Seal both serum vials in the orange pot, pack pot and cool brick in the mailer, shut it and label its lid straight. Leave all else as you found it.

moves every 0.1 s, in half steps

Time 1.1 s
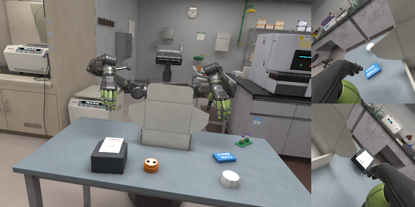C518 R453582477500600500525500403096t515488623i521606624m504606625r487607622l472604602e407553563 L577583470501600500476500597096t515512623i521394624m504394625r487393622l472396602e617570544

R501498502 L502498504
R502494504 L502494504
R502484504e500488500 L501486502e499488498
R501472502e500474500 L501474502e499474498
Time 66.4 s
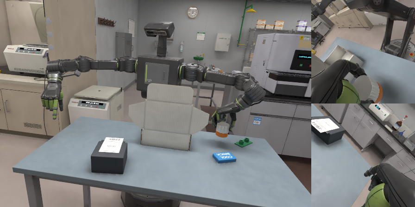C518 R392593464504600500517500401062t515495625i515601625m506544574r490540566l478539560e387549562 L590599469500600500584500446051t516488624i524423625m506422626r490457556l478458551e630552523

R591490526503512467500t500503500i500495501m499500500 L407456520501464502500t500483498m500509498
R599490529505514466500t500499499i500498499m500500501r500500501 L406456518501464502500t500484498
R599490529505516466500t500503500i500498500m501500500e491502518 L404460519500464500500i499506499
R599490529505518466500t500508501i500493501m501500498r500500498l500500498e492498515 L401462518498464501500
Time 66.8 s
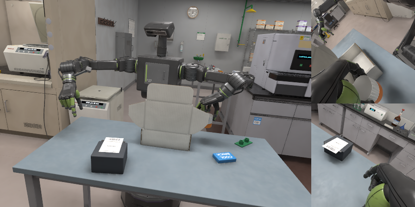C518 R416591469532595500505499400055t515500624i515595626m506544574r490540566l479539560e385551567 L567589474501600500597499474051t516489624i524423625m506422626r490457556l478458551e631550524

R599492529504518469500t500499500i499500500m500500501r500500499l499500500 L401464518499462503500t500485499m500508498
R600492531504518469500i500502499m500500501r500500501 L402466520501462502500
R600490531503518467500r500500501l500500501 L402466520501464502500e480492466
R599492529501518468500 L401472518501464502500i500506499e472488456
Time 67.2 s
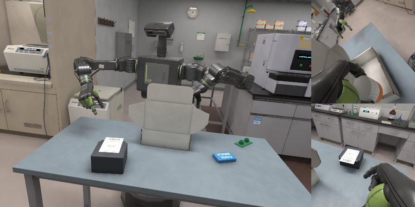C518 R439589475553585497491502400054t515499625i515594625m506544574r490540566l478539560e384551570 L545582478500600500600500502051t516489625i524423625m506423625r490457556l478458551e627550519

R601494528500518466500t500499500i500501500 L399474519501464502500
R601496528497516465500 L408476519500466500500
R601492528495514464500 L419476518500470500500
R600492526495512464500 L439482514501476502500
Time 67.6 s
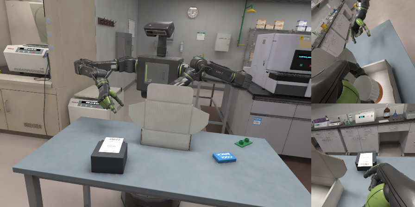C518 R459587479569571489481503402056t515498625i515596625m506544574r490540566l479539560e384555569 L527577481501600500597499524051t516489625i524423625m507423625r490457556l478458551e618548508

R598494523494508463500 L458488511501476502500
R591492518494504463500 L480494506500452500500
R581494516493502465500e525568480 L495498503500422500500e485478488
R576494516491500466500e533572480 L499496503501404502500
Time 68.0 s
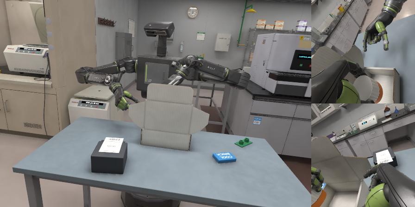C518 R483585483587547482478504403056t515498625i515596625m506544574r490540566l479539560e389569564 L519576483501600500580499559051t516489625i524423625m507423625r490457556l478458551e613545503

R572496512489496467500 L499496503501400502500
R570496508490494469500 L498498501500396500500
R562498506491494471500 L498498501500392500500e407460448
R550498505493492474500 L497498504500390500500e400426460
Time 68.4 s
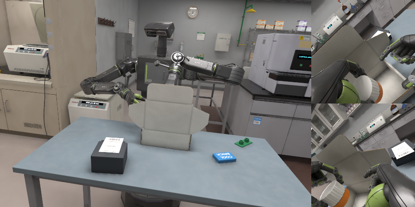C518 R499584485596524483482502402056t515498625i515596625m506544574r490540566l479539560e398586561 L519576483499600500516500599051t516489625i524423625m507423625r490457556l478458551e598538494

R536500504494494480500 L497498504502390499500e401398480
R521498505496496488500 L499496503501412497500e420412495
L502494504499456498500
hold
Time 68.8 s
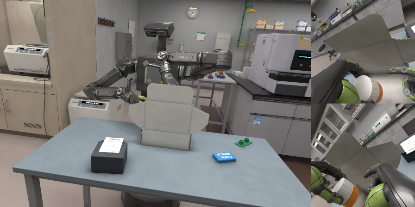C518 R504583485598514486486500401056t515498625i515596625m506544574r490540566l479539560e402592561 L519575483500600499457501590051t516489625i524423625m507423625r490457556l478458551e583522492

R503498501
hold
hold
hold
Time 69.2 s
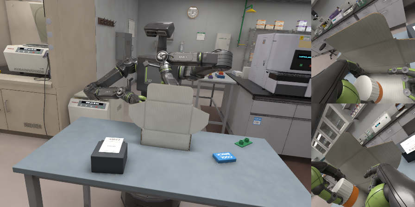C518 R504583485598514486486500401056t515498625i515596625m506544574r490540566l479539560e402592561 L520575483500600500456500590051t516489625i524423625m507423625r490457556l478458551e583522492

R498498501 L499498503
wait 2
R499498503
hold
R504498503t500504500i500495500
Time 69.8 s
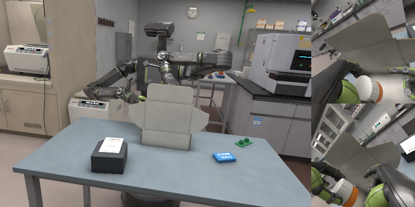C518 R504583485598514486486500401056t515498625i515596625m506544574r490540566l479539560e402591561 L519575483500600500457500590051t516489625i524423625m507423625r490457556l478458551e583522492

R522500502
R538502500t500502500i500499500
R549502499t500506500i500493500m500500499r500500499l500500499
R552502500t500499500i500498500m499500500r499500500l501500500
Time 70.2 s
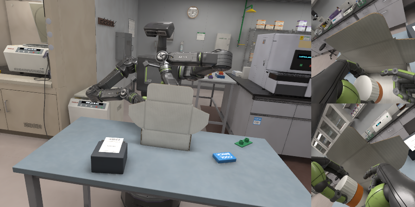C518 R511584484598514486486500401049t515503625i515591625m506544574r490540566l479539559e408596558 L519575483500600500457500590051t516489625i524423625m507423625r490457556l478458551e583522492

R547502500t500505500i500494500m500500499r500500499
R536502499t500499500i500503500m500500501r500500501
R519500501
Rm500500501
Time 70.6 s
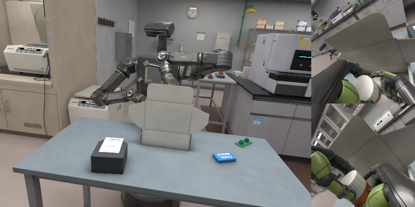C518 R519585484598515486486500401046t515505625i515588625m506544574r490540566l479539559e415600555 L520575483500600500457500590051t515489625i524423625m506422625r490457556l478458551e583522492

R502496504499500498500
Rt500503500i500495500
hold
Rt500503500i500495500 Lt503485499i499505500m500509498
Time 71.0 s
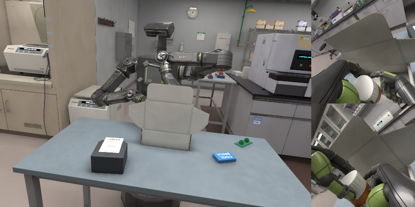C518 R519585484598514486486500401044t515506625i515586625m506544574r490540566l479539560e415600555 L520575483500600500457500590051t514488625i524423625m506422625r490457556l478458551e583522492

Rt500503500i500495500
Rt500503500i500495500
Rt500503500i500495500
R501498502t500498500i500495500
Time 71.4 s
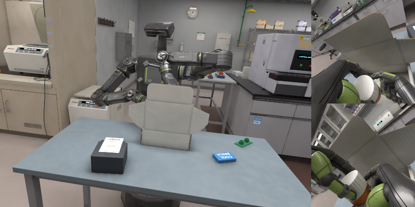C518 R519585484598514486486500401039t516508625i515581625m506544574r490540566l479539560e415600555 L520575483500600500457500590051t515488625i524423626m506422625r490457556l478458551e583522492

Ri500495500
Ri500495500
Rt500506500i500494500r500500499
Rt501521498i502481496m500500498r500500497l500500498
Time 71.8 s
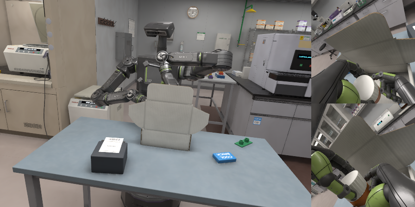C518 R519585484598514486486500401039t515506625i515577626m506544574r490540566l479539560e415600555 L520575483500600500457500590051t516488625i524423626m506422625r490457556l478458551e583522492

Rt502534495i504469491m500500497
Rt502537492i504466488m500500497r500500497l500500497
Rt502539491i504463487m500500497r500500497
Ri506463487m500500497r500500497l501500498
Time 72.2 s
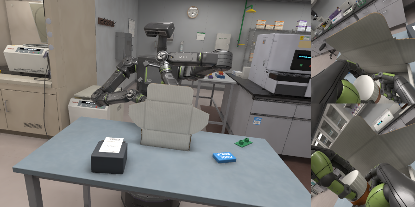C518 R519585484598514486486500401034t515510624i519576625m506544570r490540562l479539556e415600555 L520575483500600500457500590051t516489625i524423626m506423625r490457556l478458551e583522492

Rm500500497r500500497l501501498
Rt505536492m500500497r500500497l501501498
Rt506538491i507464487m500500497l500500498 L500498500500508500500t500480497i499506499m499510497e507492505
Ri506463487m500500497r500501497l500500498 L500496500500544500500t501469493i499512497m499515495r500501501e543486520
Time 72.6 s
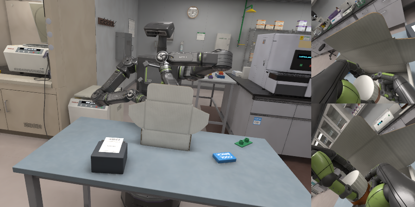C518 R519585484598514486486500401035t515510625i514575625m506544566r490540559l479540554e416600555 L519576483500600500459500591051t517489625i524424626m506423625r490457556l478458551e583521493

L501496502500584500500t502460489i498517496m499520493
Rt503537491m500501498l500501498 L502496504498604501500
L504500503498608501500t502458489m500518495r500499500
Rt503537491i490462485r499501499 L504502500499604498500t501459489i499514498r500499499
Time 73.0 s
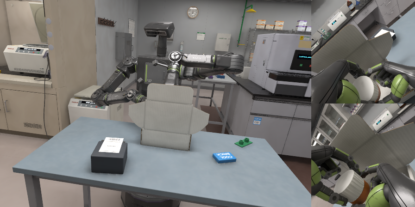C518 R519586483598514486485502401034t516511624i531575626m506545563r490541557l479541552e415600555 L519575483500600500528500596049t518490625i523426625m505425624r490457557l478458551e603527500

Rt505537491l500501499 L502502499499600498500m501516496
Rt508536492r500502499 L499498498500596500500
Rt510536491i500462486 L497496499499592503500t498461489i499517496m500519493e536528526
L497496499499592503500
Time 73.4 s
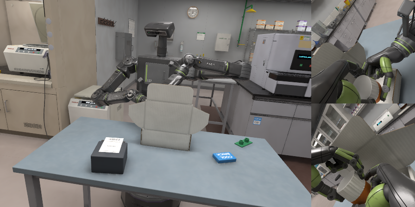C518 R519585483598514485485500401034t516511624i518576626m506545563r490542556l478542551e415600555 L520576483501600501579499561049t519487625i524424626m506423626r490457556l478458551e615535506

L498496501498592501500
Rt504537491i507464488 L498496501499586503500e488536481
L499498503499556503500t491463489
Rt500538491 Lt485463489i499520496m502519493
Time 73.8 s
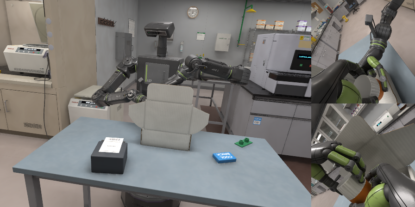C518 R520585483598514484484500401034t522510625i514573625m506545562r490543556l478542551e416601555 L519575483500600501600500502047t527485624i523422625m504424625r490457556l478458551e613541504

L500498504
Rt499539490i506466488m500500501 Lt483463489
L499500503498512501500t482463489
Rt498539490 L499500503497548499500
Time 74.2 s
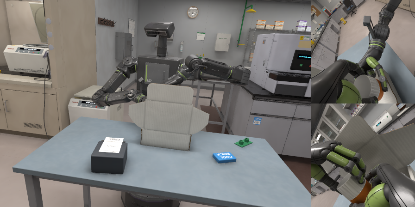C518 R520585484598515484484500401034t521510625i514573625m506545561r490543556l478542551e417602555 L519575483499600500600501499047t526485624i523422625m505424625r490457556l478458551e613541504

R497496504 L499500503497582499500t480463489
Rt497538491 L499500503500568500500
L501500502
Rt496538491
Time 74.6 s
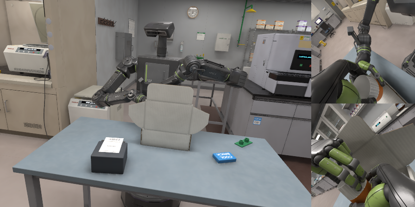C518 R519585483598514483483500401033t521511625i514574625m506545561r490543556l478542551e417602555 L519575483499600501592501461048t521486624i524422625m505423625r490457556l478458551e607543499

L504498503497506499500
Rt495537491i506465488
Rt497529494i505471491
Rt498512499i502489498m500500501
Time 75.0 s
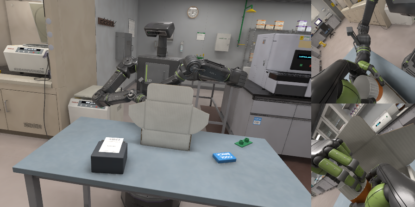C518 R520585483598514483483500401033t521511625i514574625m506545561r490543556l478542551e417602555 L519575483499600500592501460048t521486624i524422625m505422625r490457556l478458551e607543499

Rt500499500i500501500m500500499
Rt500497500i500502500m500500499 Lt486463489i500519497m501522492
Rt500494500i500501500
Rt498491499i502508500m500499505r500499502l500499501 L496498502t502463490i498513497
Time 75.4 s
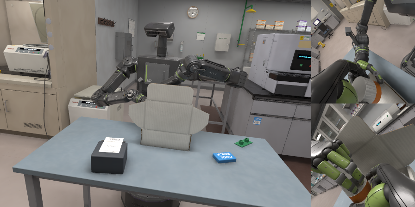C518 R519585483598514485484500401041t521508625i513583625m506545560r490543556l478542551e416601555 L520575483500600500591500459047t501486623i526427625m508421626r490457556l478458551e607543499

Rt496495499i502507500m500498509r500498506l500498505 Lt508464492i497510498
Rt496499500i503505501m500499508r500499504l500498504 Lt513464492i497510498
Rt497502500m500498507r500499503l501499506 Lt514463492
Rt498502500i501499500m500500508r500498504 Lt513463491i497511497
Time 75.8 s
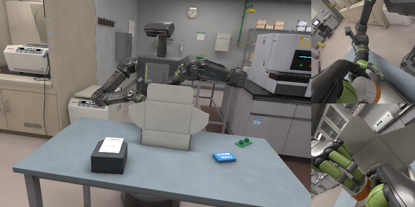C518 R519585484598514485485500401048t517504624i516591626m506543569r490541561l478539556e415601555 L520576483500600500591500459048t504487623i526427625m508422625r490457556l478458551e607543499

Ri499497500m500501508l501500504 Lt512462491i497512497
Rm499502507l500500502
Rm499502506r500500502
hold
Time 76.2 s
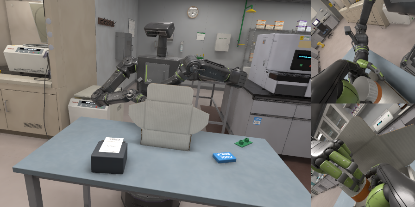C518 R519585484598514485485500401045t516505624i515588626m506543574r490539564l479539559e415600555 L520576482500600499591500459049t511488624i525426625m507423625r490457556l478458551e607543499

Rr500501501 Lt506460489i498513497m499520492
hold
hold
Rm500501502
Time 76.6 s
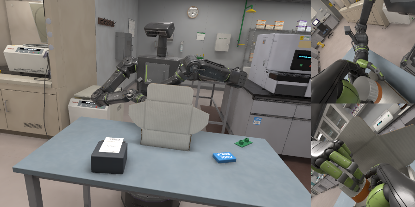C518 R519585484598514485485500401045t516505624i515588626m506543576r491540566l479539559e415600555 L520576482500600499591500459049t514489624i525426625m507424625r490457556l478458551e607543499

R501498502t499496500i500504500m501501502 Lt504462490m499519493
R480496504 Lt503467493i498510498m499516494
R450492508e452470516 Lt502470494i498509498m500515495
R420486506497506504500m500500499e435462530 Lt502473495i498509498m500515495
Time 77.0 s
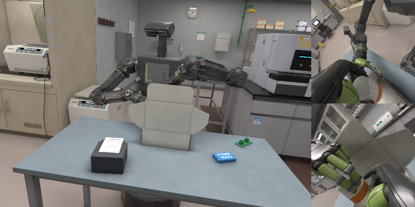C518 R514584484598514486485500401051t515502624i515592626m507544577r491540566l479539559e410598557 L520576483500600500591500459049t515488624i525425625m506423625r490457556l478458551e607543499

R401482501497514506500m500499497e435466544 L497496504500498500500t502475496i498508499m500514496
R393482495496522509500e443472551 L499498503500478500500t502476496
R394482493495526512500 L501498502500452500500m500513496
R395482490495528512500 L502498504500438500500t501477497i499508499
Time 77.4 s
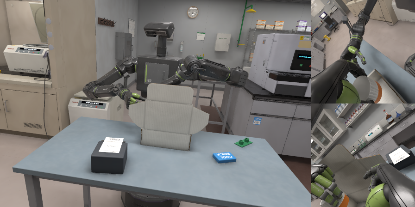C518 R494581483594519473473497404051t515502624i515592626m507543575r491540566l479539559e398591568 L519576483500600500595500470050t516488624i524424625m506423625r490457556l478458551e610543501

R397482489495528512500 L502496504500436500500t501478497
R396482487493528513500 L506504499500450500500
R396482487492526511500e467472545 L511512494500466500500i499507499m500512497
R396482487494528510500e469470544 L518520491500470500500
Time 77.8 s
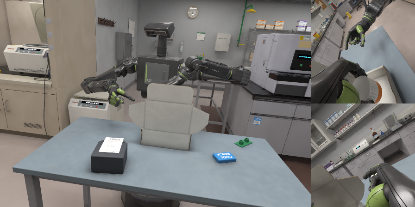C518 R471578480585526453455489412051t515502624i515592626m507543574r491540566l479539559e390586579 L520577482500600500599500510050t516488624i524424625m506423625r490457556l478458551e615542505

R397482489495528512500 L523526488500468500500t501478497
R400482490495528512500 L527528486500466500500
R399484488495528512500 L527528488500464500500
R399484488493528513500 L527528488500464500500
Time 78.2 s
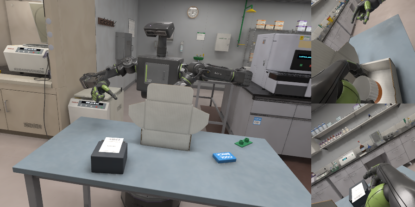C518 R448575477570531436439481423051t515502624i515592626m507543574r491540566l479539559e386581588 L525583479500600500594500534050t516488624i525424625m506423625r490457556l478458551e620544510

R398484486493528513500e487480527 L527528486500464500500
R398482486495528512500 L527528486500464500500
R400482487495528512500 L525528487500464500500
R408484490494526510500 L525534487500466500500e508504511
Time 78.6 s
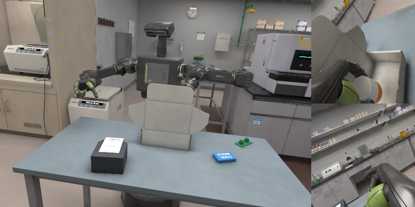C518 R421571473550535420425471440051t515502624i515592626m507543574r491540566l479539559e383577593 L532590475500600500579500562050t516488624i525424625m506423625r490457556l478458551e623546514

R416486490496524509500 L522540486500470500500e506504508
R434490492498518508500 L513556486498482501500
R452490494497514506500 L504580486499492498500
R474494498 L502578490
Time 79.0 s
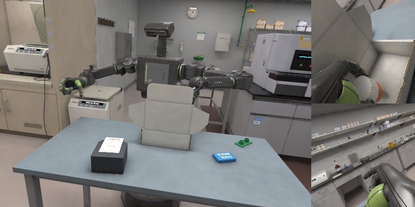C518 R406569471536535413420464452051t515502624i515592626m507543574r491540566l479539559e383576594 L535604472500600500569500573050t516488624i525424625m506423625r490457556l478458551e624549514

R493496499498504501500 L501562497
L501542502
R503498505500500500500 L500528504
R502498504 L499514503
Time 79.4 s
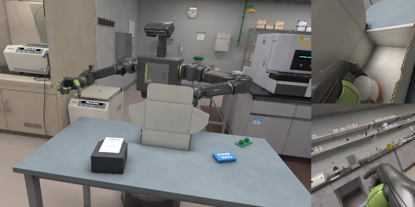C518 R404569471534535413419464454051t515502624i515592626m507543574r491540566l479539559e383576594 L535614472500600500569500573050t516488624i525424625m506423625r490457556l478458551e623553513

R501498502 L501504502
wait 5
R503498501
hold
hold
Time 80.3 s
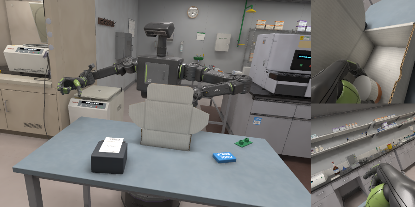C518 R405569471534535413419464454051t515502624i515592626m507543574r491540566l479539559e383576594 L535615472500600500569500573050t516488624i525424625m506423625r490457556l478458551e623553513

hold
Rt500499500i501502500m499500502
Rt500495500i503506500m499503517
Rt501490500i506510499m498518538
Rt501489499i506510499m500551545
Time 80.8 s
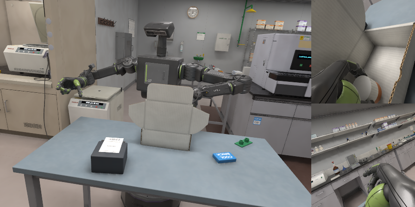C518 R405569471534535413419464454061t515496624i518598625m505547595r491540566l479539559e383576594 L535615472500600500569500573050t516488624i525424625m506423625r490457556l478458551e623553513

Rt500492499i505508499m501554532
Rt500496499m502535511
Rm501519500
hold
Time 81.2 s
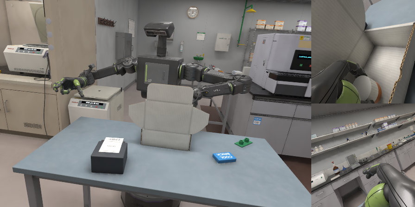C518 R405569471534535413419464454096t515488623i523605625m506602626r491540566l479539559e383576594 L535615472500600500569500573050t516488624i525424625m506423625r490457556l478458551e623553513

Rt500503501i501496501m500498499 Lt500482498i498506499m500510497
R485496506t500511501i501487501m500489500 Lt500492500i499503500m500504499
R465496514m500488500 Lt500501500i500499500m500499500
R451498519t500512500i500493499m500488500 Lt500502500i501497500m500497500
